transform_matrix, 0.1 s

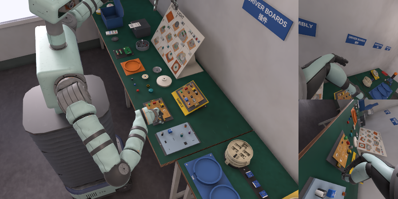R 414 -210 56, 49 -19 -85, 36 93 0, 1, tips 13 30 105, 14 50 105, 6 37 53. L 521 78 495, -9 -89 -44, -100 10 1, 81, tips 13 10 103, 18 -89 104, 3 -89 105. Base. Camera 142 -865 1056, 19 62 -76, 95 -31 -1
right matrix: -0.789 0.365 0.494 0.414 0.312 0.931 -0.189 -0.210 -0.529 0.005 -0.849 0.056; gripper: 0.001; thumb: 0.013 0.030 0.105; index: 0.014 0.050 0.105; middle: 0.006 0.037 0.053
left matrix: -0.034 -0.995 -0.092 0.521 -0.441 0.097 -0.892 0.078 0.897 0.010 -0.442 0.495; gripper: 0.081; thumb: 0.013 0.010 0.103; index: 0.018 -0.089 0.104; middle: 0.003 -0.089 0.105
base: 0.000 0.000 0.000

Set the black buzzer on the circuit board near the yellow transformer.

right matrix: -0.853 -0.011 0.521 0.418 -0.001 1.000 0.018 -0.185 -0.521 0.015 -0.853 0.057; gripper: 0.000; thumb: 0.014 0.041 0.101; index: 0.015 0.039 0.102; middle: 0.006 0.037 0.054
left matrix: -0.034 -0.995 -0.092 0.521 -0.440 0.098 -0.893 0.078 0.897 0.010 -0.441 0.495
